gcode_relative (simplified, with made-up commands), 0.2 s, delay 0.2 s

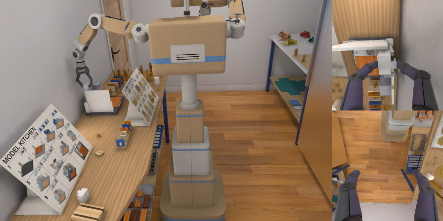R 392 -119 398, 0 0 -100, 0 100 0, 126, tips 0 -74 146, 0 74 147. L 121 737 220, 0 1 -100, -1 100 1, 35, tips 0 26 145, 0 -26 146. Base. Camera -1586 -21 959, 87 10 -49, 8 -99 -7

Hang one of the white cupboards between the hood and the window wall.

T2 G91 G1 X-0.4 Y0.1 Z-6.2 A0.0 B0.0 C0.0 S20.5
